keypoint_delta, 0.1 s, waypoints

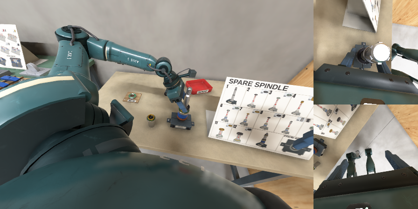R 365 230 56, 0 100 0, 69 0 -72, 110. L 136 360 344, 53 83 -16, -29 0 -96, 58. Base. Head 46 46. Camera 505, 0 72 69, 100 0 0

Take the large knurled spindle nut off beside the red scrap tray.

R500499500 L517500528432499462499499421 B500500501 E497498
